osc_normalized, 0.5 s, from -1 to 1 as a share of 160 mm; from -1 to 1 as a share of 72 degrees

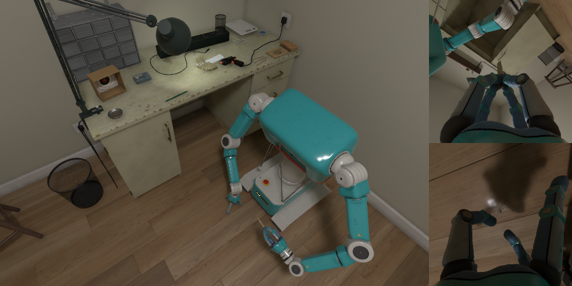R 374 -119 63, -1 -1 -100, -46 89 0, 22, tips 0 -18 111, 93 0 112, 0 17 111, -94 0 110. L 426 191 351, 5 -99 10, 9 -9 -99, 3, tips 0 8 122, 5 0 122, 0 -9 123, -5 0 123. Camera 881 372 1540, -37 -52 -77, -82 57 1

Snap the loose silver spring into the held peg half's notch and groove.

[-0.001, -0.002, -0.268, 0.004, -0.004, -0.015, 0.65, 0.000, 0.000, 0.000, 0.000, 0.000, 0.000, 0.000, 0.000, 0.000, 0.000, 0.000, 0.000, 0.000, 0.000, 0.000, 0.000, 0.000, 0.000, 1.00, 0.000, 0.000, 0.007, 0.000, 0.000, 0.000, 0.000, 0.000, 0.000, 0.000, 0.000, 0.000]
